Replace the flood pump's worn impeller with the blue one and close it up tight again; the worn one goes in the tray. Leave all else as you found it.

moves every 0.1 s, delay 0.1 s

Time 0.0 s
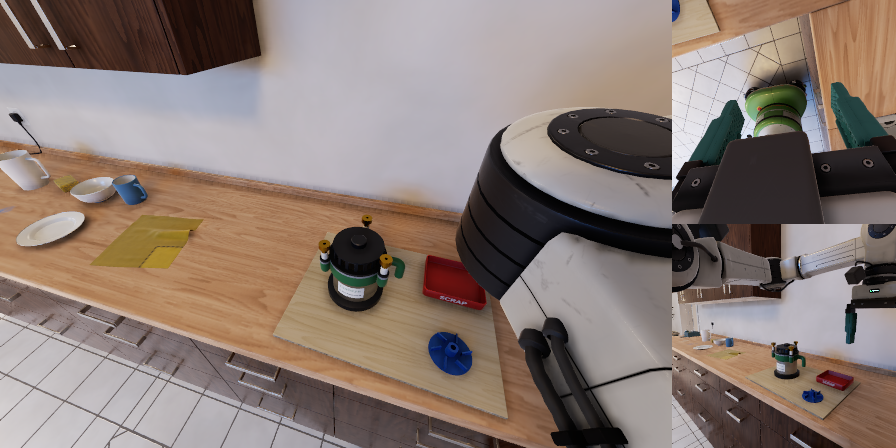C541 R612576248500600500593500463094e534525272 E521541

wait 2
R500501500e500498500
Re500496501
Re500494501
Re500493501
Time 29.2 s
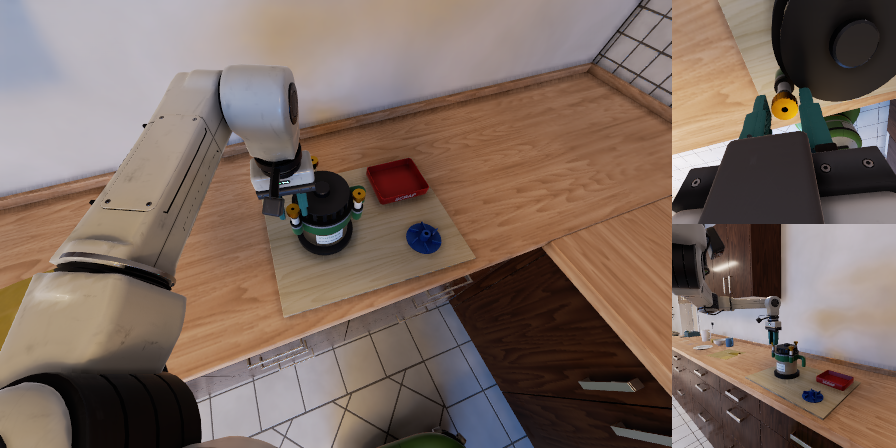C559 R481605314500600500600500509032e466546232 E486559

R500499500500561500500
R500500500500560500500
R500500500500560500500
R500499500500561500500
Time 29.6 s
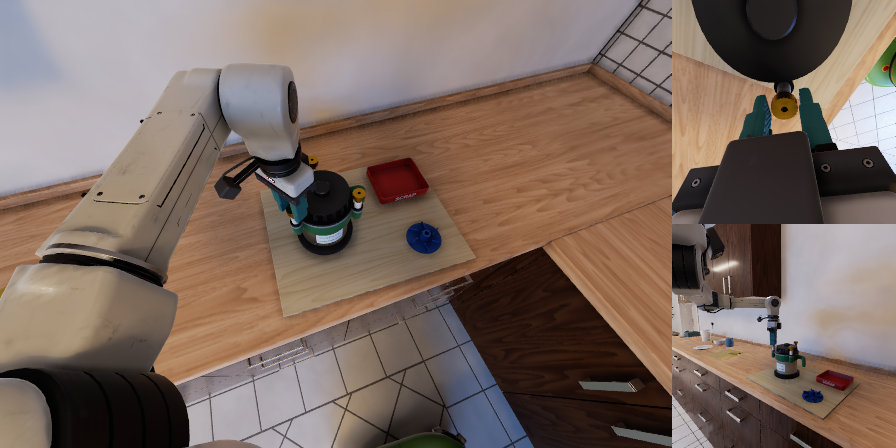C559 R481604314500600500570500429032e466543232 E486559

R501499500500561500500
R500500500500560500500e499494499
R500500499500560500500
R500500500500560500500
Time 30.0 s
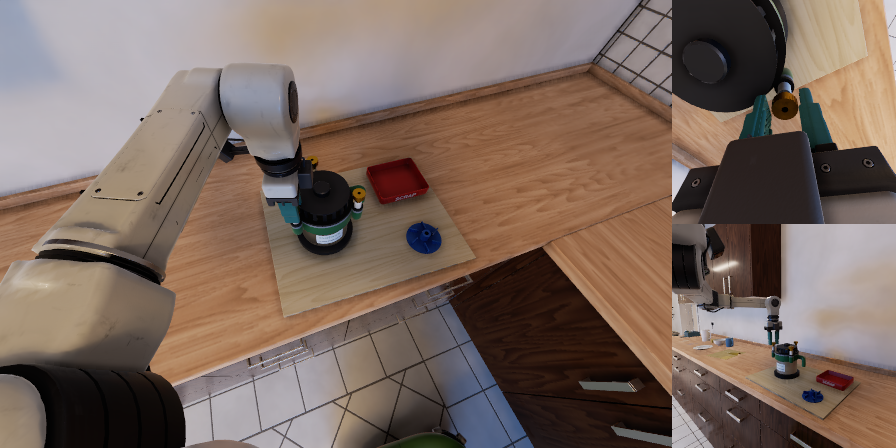C559 R481604314500600500489500401032e466542233 E486559

R500500500501561500500e499494500
R500499500501557500500
R500499499500536500500
hold
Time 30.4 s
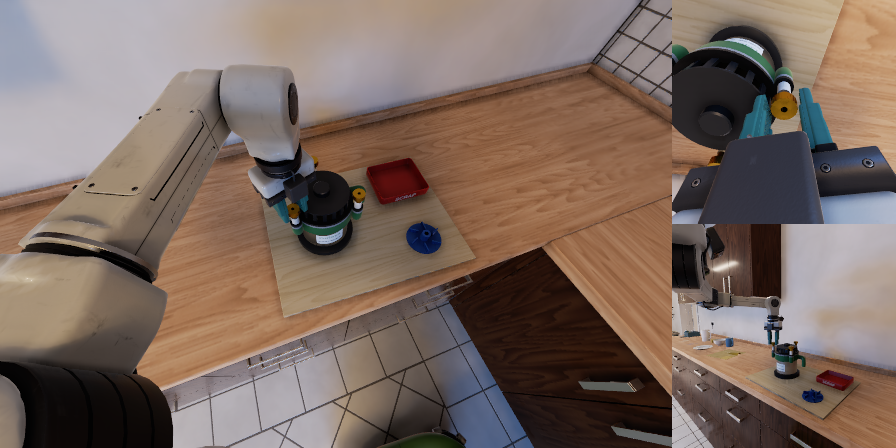C559 R481604314500600500417500444032e465540232 E486559

R500500500500502500500
hold
hold
R501499500500500500468
hold
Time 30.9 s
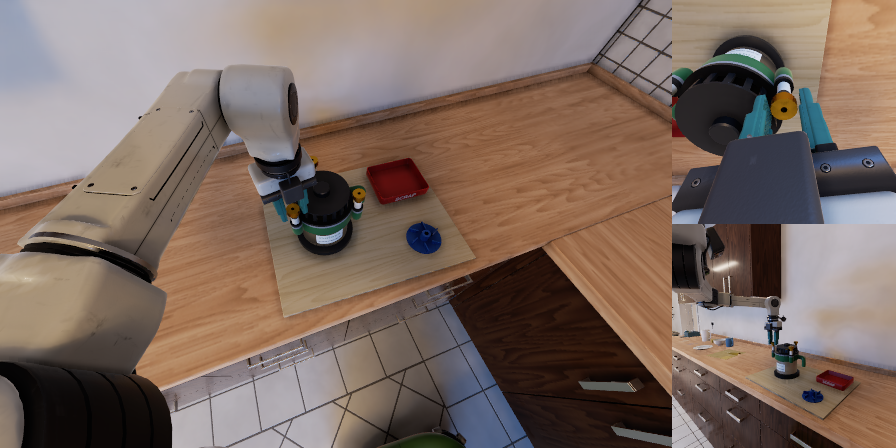C559 R481605314500600500411500454032e465540232 E486559

hold
R500500500
hold
hold
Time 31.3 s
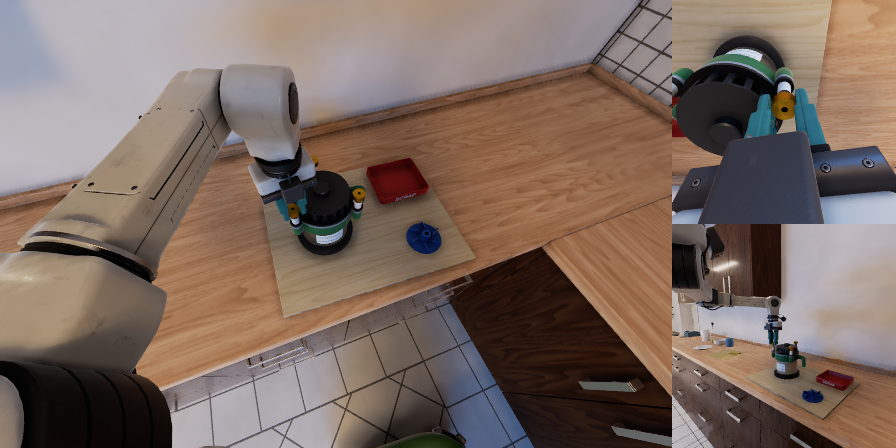C559 R481604314500600500411500454024e465540233 E486559

R500500500500486500500
R500499500500463500500e500501500
R500499500500446500500
R500499500500440500500
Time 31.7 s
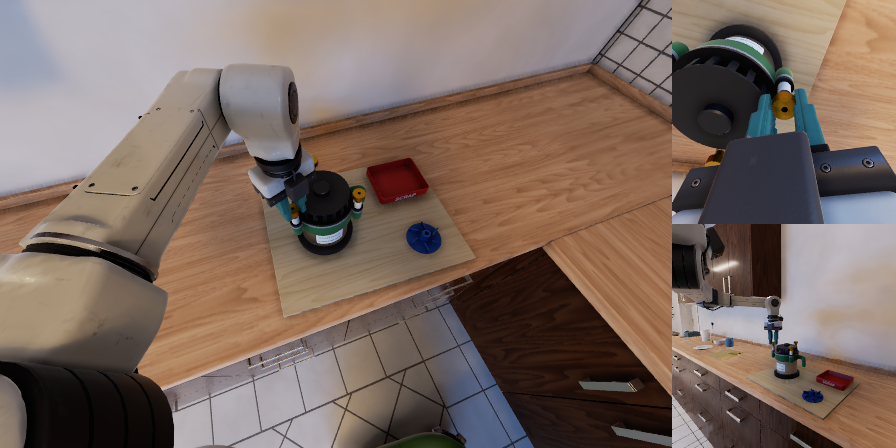C559 R481604314500600500432500427023e466540233 E486559

R500499500500438500500e501505500
R500499500500438500500
R500499500500439500500e501504501
R500499500500439500500
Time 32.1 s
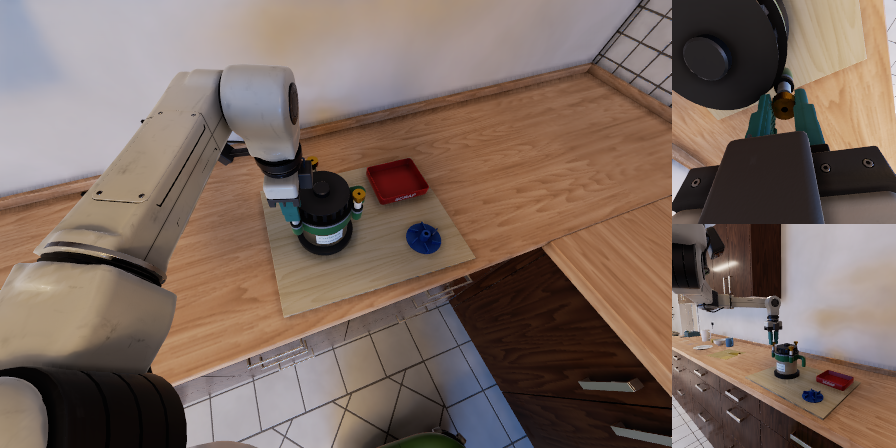C559 R481605314500600500515500401023e466543232 E486559

R500499500500438500500
R500499500500438500500e501506499
R500499500500439500500
R500499500500439500500
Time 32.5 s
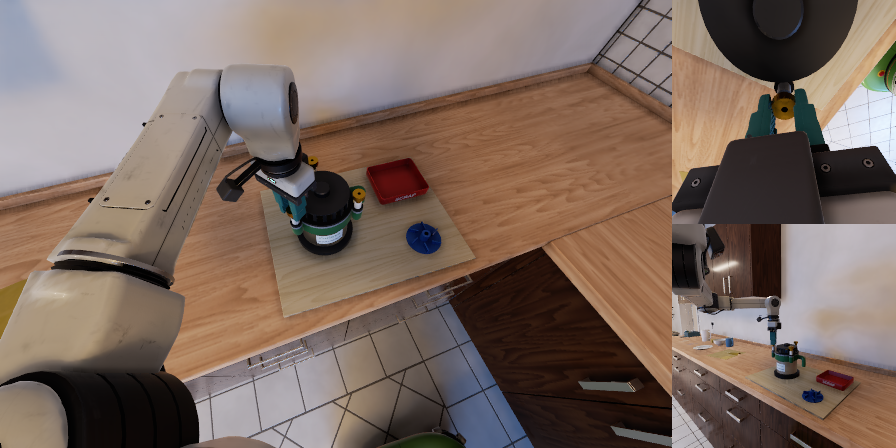C559 R481605314500600500587500450023e466546232 E486559

R500499499500439500500e501507498
R500499499500439500500
R500499500500438500500
R500499500500438500500e502508499
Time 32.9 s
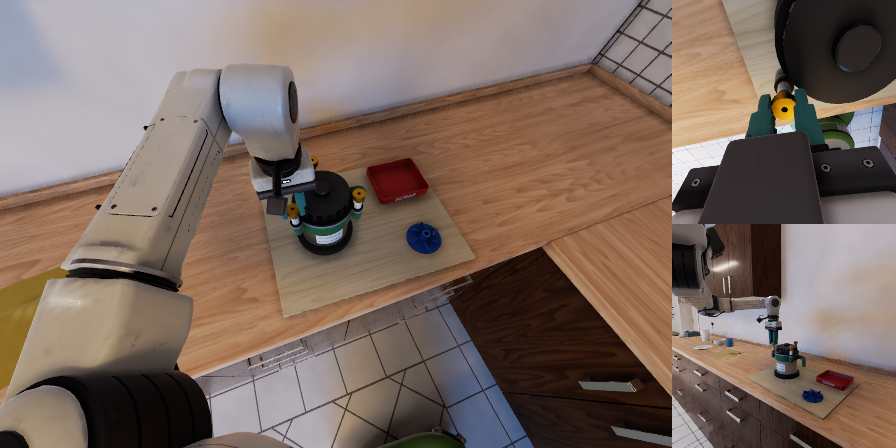C559 R481604314500600500593500537023e467549232 E486559

R500499500500439500500
R500499500500439500500
R500499500500439500500e503511500
R501497500500439500500
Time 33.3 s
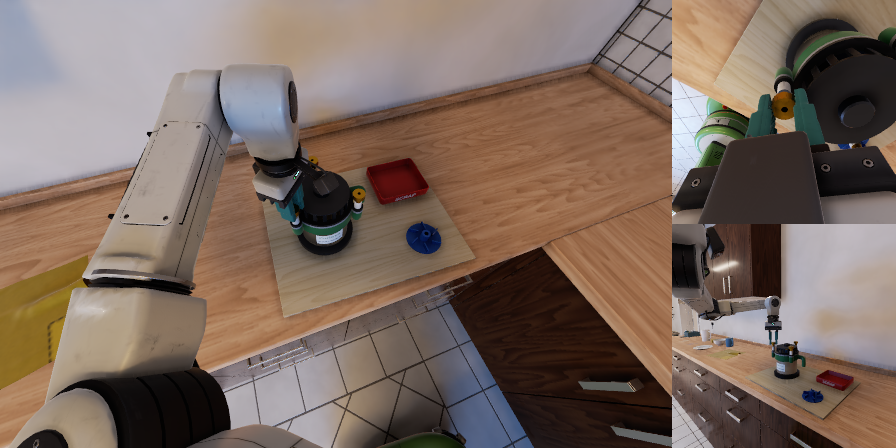C559 R481604314500600500529500596023e469554232 E486559

R501497500500438500500
R501497500500438500500e504510501
R500497500500439500500
R500497500500439500500
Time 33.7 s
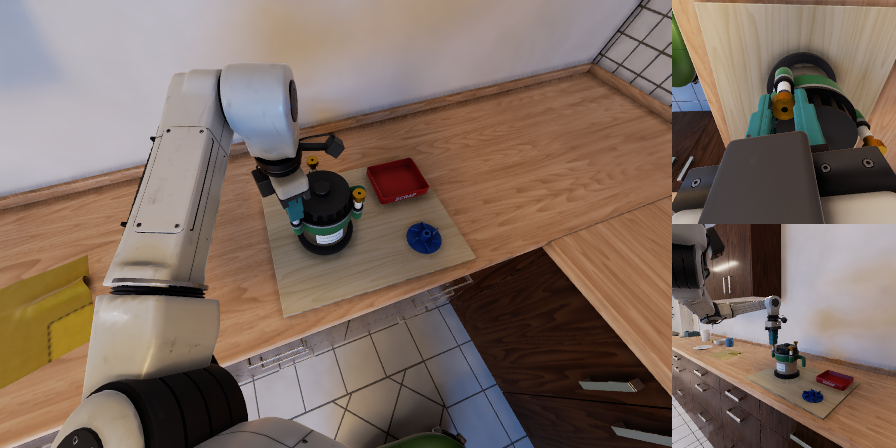C559 R481604314500600500453500588023e470559233 E486559

R500497500500452500500e504509501
R500497500500476500500
hold
hold
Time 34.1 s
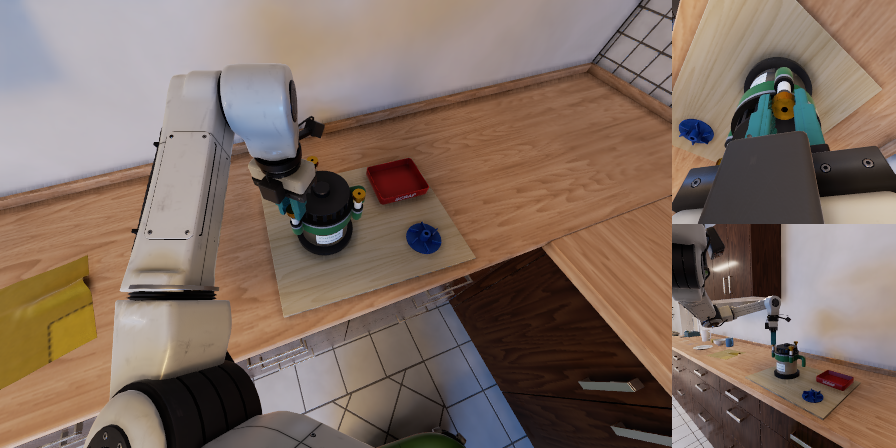C559 R481604314500600500409500541023e472563233 E486559

R500498500500501500510
R500500500500503500509
R500500500500505500500
R500500500500509500500
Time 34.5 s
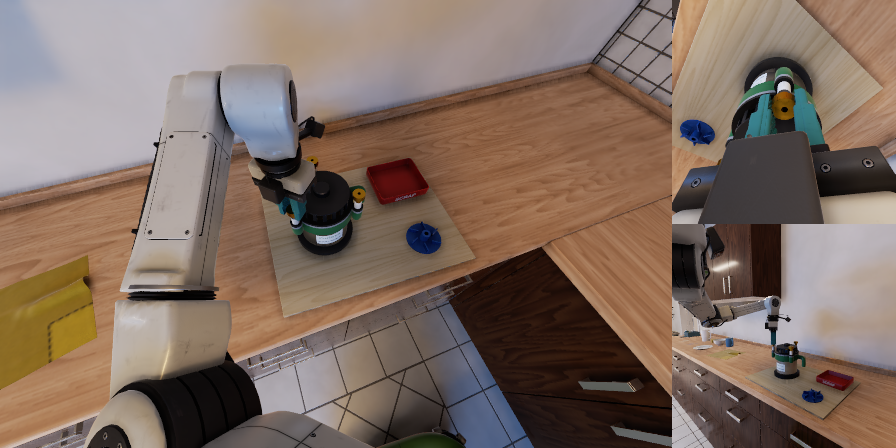C559 R481604314500600500410500543023e472563233 E486559

R500500500500528500500
R501500500500548500500e495489498
R501500499500558500500
R500500499500560500500e494485498
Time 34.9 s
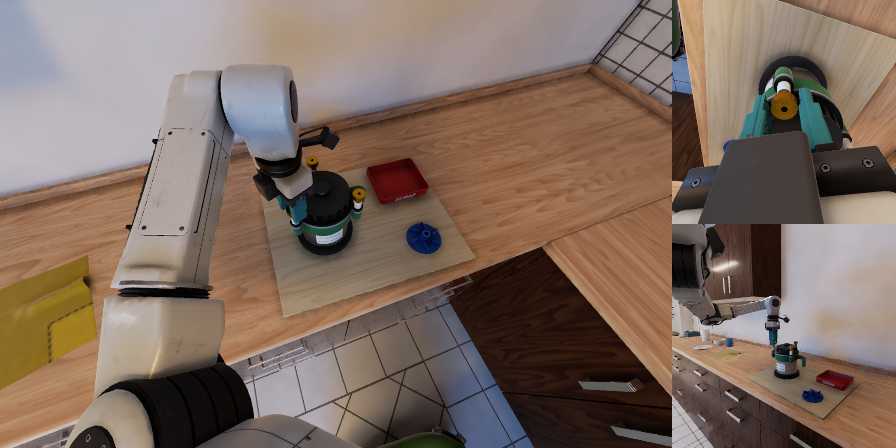C559 R481604314500600500441500581032e471560233 E486559

R500500500500560500500
R500499500500560500500
R500499500500560500500e496488499
R500499499500560500500
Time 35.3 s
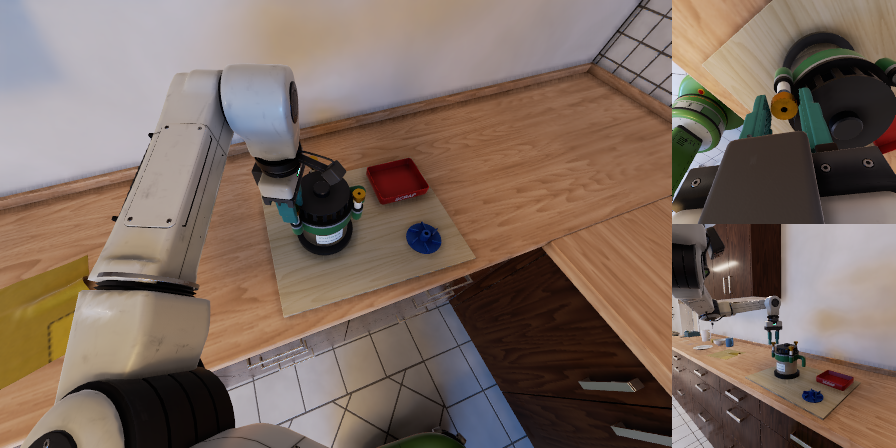C559 R481604314500600500525500597032e469555232 E486559

R500500500500560500500
R501500500500560500500e497488501
R501500500500560500500
R500499499500560500500
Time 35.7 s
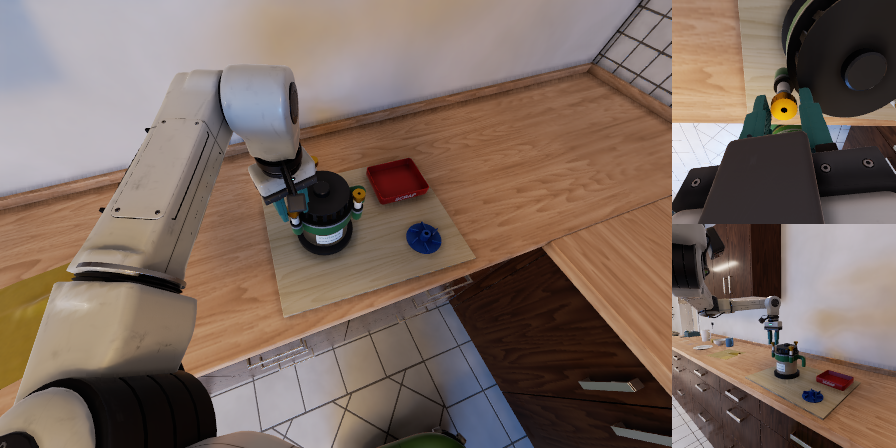C559 R481604314500600500590500543032e467550232 E486559

R500500500500560500500e498491501
R500499500500560500500
R500499500500560500500
R500500500500560500500e499492502
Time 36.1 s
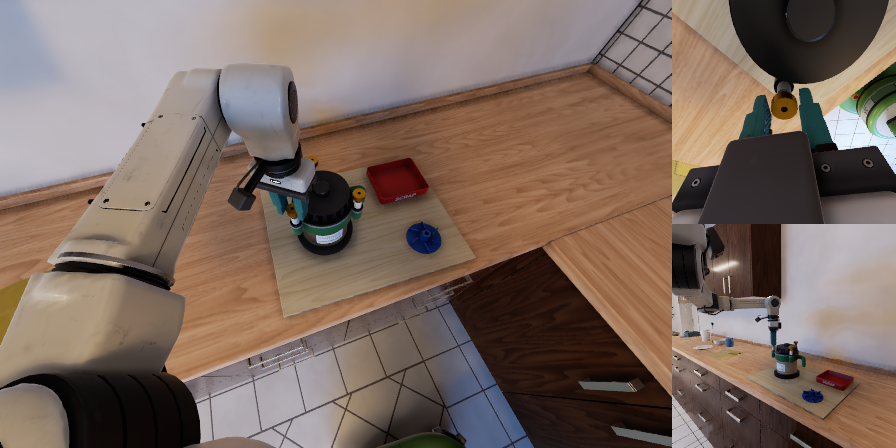C559 R481604314500600500590500457032e466546232 E486559

R500499500500560500500
R500499500500560500500
R500500500500560500500e499494501
R500500500501556500500
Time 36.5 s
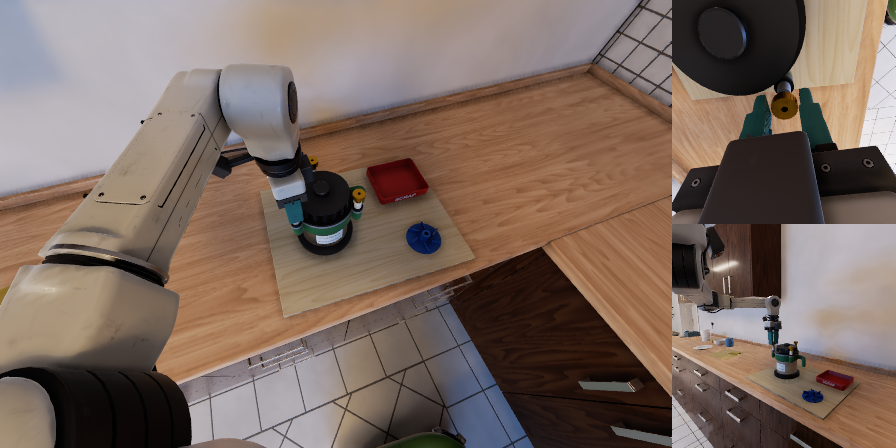C559 R481604314500600500525500403032e466544232 E486559

R500499499500536500500
R500500499500514500500
hold
hold
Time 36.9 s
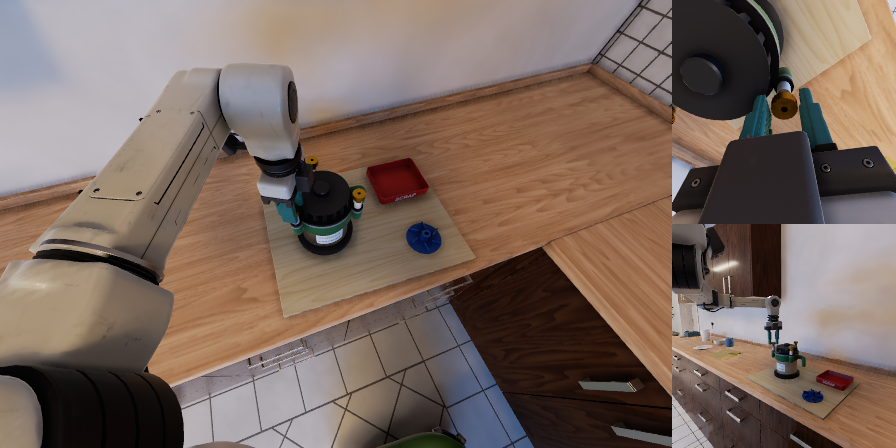C559 R481604314500600500482500402032e466542232 E486559

hold
R500499500500500500468
hold
hold
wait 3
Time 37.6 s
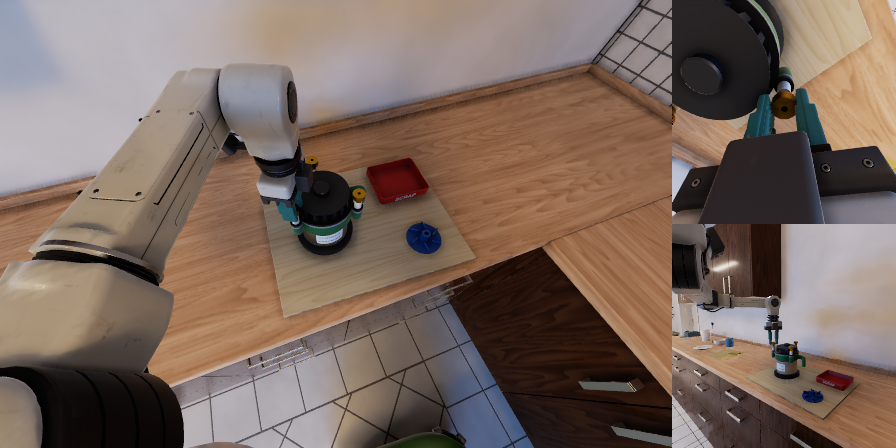C559 R481604314500600500482500402025e466542232 E486559

R501500500500486500500e500498501
R501499500500462500500
R500499500500446500500
R500499500500440500500e501505501
